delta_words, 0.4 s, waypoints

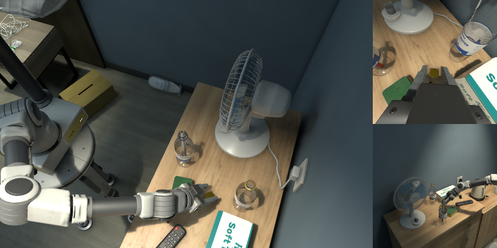R 38 980 288, 55 76 34, 56 -3 -82, 41. Camera 1032, -3 87 49, 100 4 0

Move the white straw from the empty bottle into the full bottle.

R left 14 up 53 away 18 tipnear 17 ccw 15 tipright 9
